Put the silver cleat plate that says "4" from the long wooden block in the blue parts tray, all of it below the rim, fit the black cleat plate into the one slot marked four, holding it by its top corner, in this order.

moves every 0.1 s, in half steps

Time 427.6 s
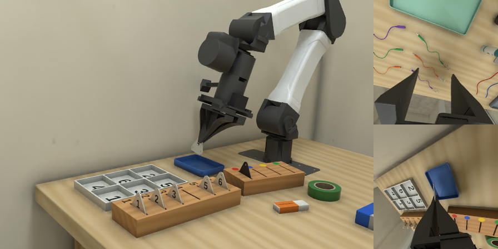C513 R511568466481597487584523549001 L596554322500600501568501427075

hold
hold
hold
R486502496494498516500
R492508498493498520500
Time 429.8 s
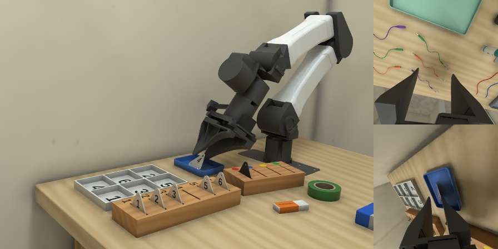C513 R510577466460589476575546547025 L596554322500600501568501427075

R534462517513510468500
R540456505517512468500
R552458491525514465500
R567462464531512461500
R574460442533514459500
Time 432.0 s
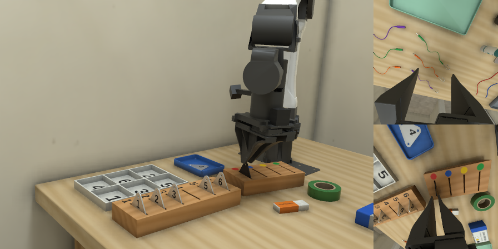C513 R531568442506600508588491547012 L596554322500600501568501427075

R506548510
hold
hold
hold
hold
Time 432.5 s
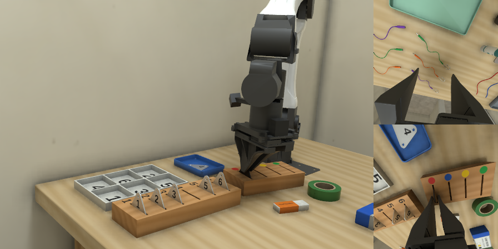C513 R531571443506599509588490547012 L596554322500600501568501427075

R502512500500502498488
hold
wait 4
R502484500500500498500
R502460500496498498500
R502438500
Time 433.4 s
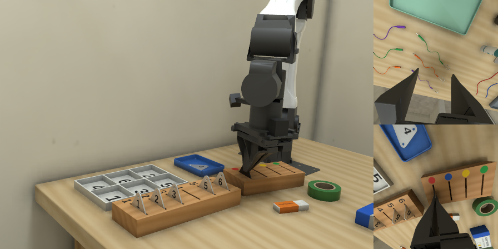C513 R531571443506599509588490547001 L596554322500600501568501427075

R498422496496494500500
R478418483498490502500
R457428465500486502500
R430452440498480504500
R408478416494478506500
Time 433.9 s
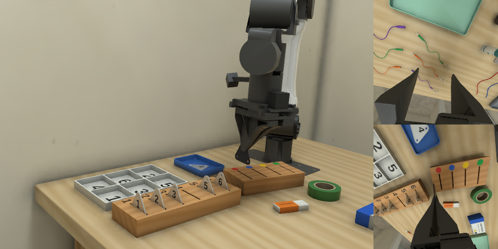C513 R529560439505600505587494549001 L596554322500600501568501427075

R397498407492474508500
R395506403490472508500
R399508401488472506500
R405510403488472502500
R422522418494476498500
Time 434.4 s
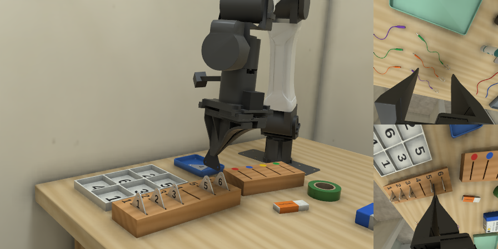C513 R513559423503600501581497558001 L596554322500600501568501427075

R438534440500482496500
R463544463506486492500
R481546480508492492500
R492534490506494492500
R494520492
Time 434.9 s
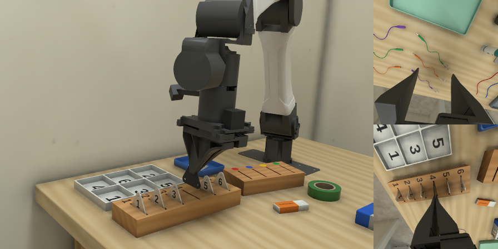C513 R505565415505600504576493564001 L596554322500600501568501427075

hold
R494504490498498498500
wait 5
R494512490
R494518486498500500500
R494520486
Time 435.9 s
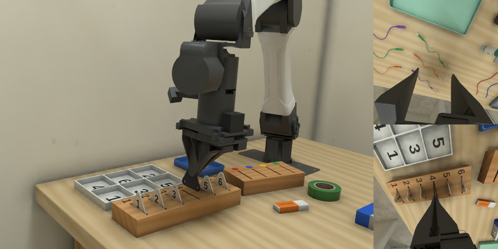C513 R505566415506600505576493565001 L596554322500600501568501427075

R494520486500500500500
R494518488
hold
hold
hold
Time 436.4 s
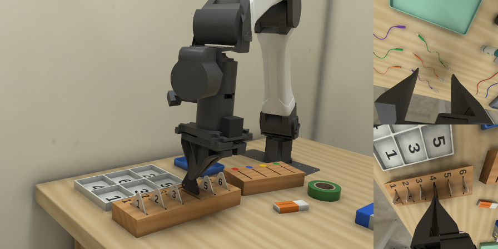C513 R504567415506600505576492565001 L596554322500600501568501427075

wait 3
R496512492500500498500
R498516494502500498500
R498518496
R498522496504500498500
R498526496504500496500
R498532496506500496500
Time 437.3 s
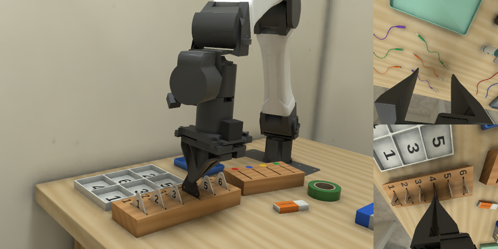C513 R505568415507600507576491565001 L596554322500600501568501427075

R498538494
R498540492506500496500
R498534492
hold
hold
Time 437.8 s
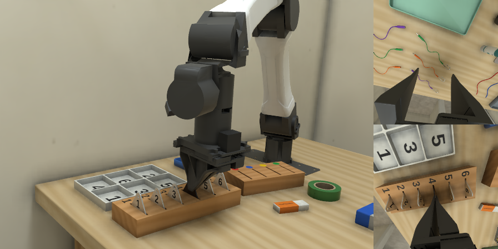C513 R505572415508599509575488564001 L596554322500600501568501427075

R496520494500500498519
hold
hold
hold
R498508496
R502476500
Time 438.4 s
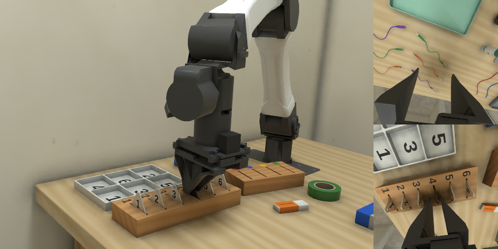C513 R504572415508599509576488564020 L596554322500600501568501427075

R504440506
R506408508
R504388504496500500500
R500398498494500502500
R496418492492500504500
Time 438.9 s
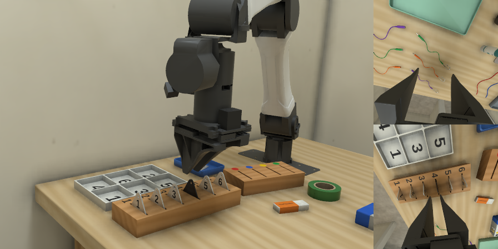C513 R504561413508599508576489564020 L596554322500600501568501427075

R496442494
hold
R500476500
hold
hold
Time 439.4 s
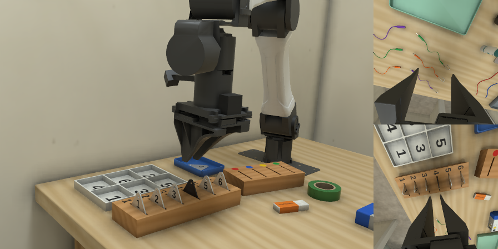C513 R503558413507600507576490565020 L596554322500600501568501427075

hold
hold
hold
hold
hold
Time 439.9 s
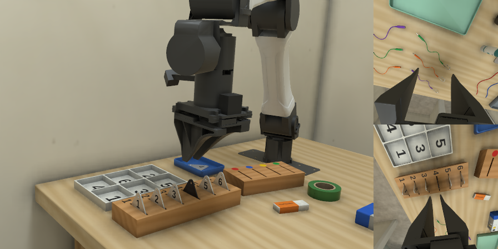C513 R503558413507599507576490565020 L596554322500600501568501427075

hold
hold
hold
hold
hold
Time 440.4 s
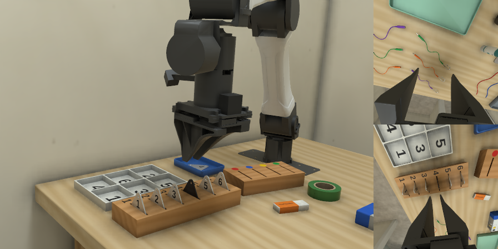C513 R503558413507599507576490565020 L596554322500600501568501427075

done
